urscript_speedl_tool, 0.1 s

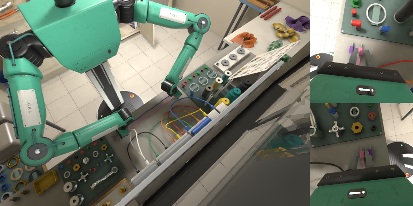R -241 881 210, -39 87 -31, -62 0 79, 24. L 161 882 528, 39 87 31, 62 0 -79, 24. Base. Camera 923, 0 89 45, 100 0 0

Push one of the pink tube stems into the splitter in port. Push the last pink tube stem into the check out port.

speedl(in_tool([-0.033, -0.006, 0.062, 0.00, 0.00, 0.00]), a=5) # right
rq_move(200) # right
speedl(in_tool([-0.036, 0.000, 0.060, 0.00, 0.00, 0.00]), a=5) # left
rq_move(200) # left
set_base([0.000, 0.000, 0.00])
